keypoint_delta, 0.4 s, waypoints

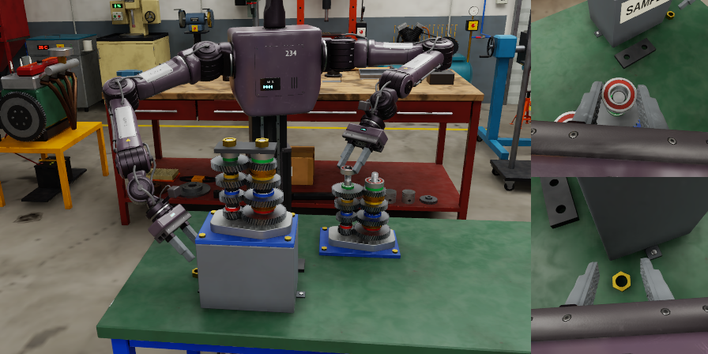R -194 647 1163, 65 71 -27, -38 0 -92, 49. L 216 482 1319, -51 68 -52, -71 0 70, 40. Base. Camera 719, -1 36 93, 100 2 0

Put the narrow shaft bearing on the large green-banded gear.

R499500501 L500532500529500472472500528 B500501500
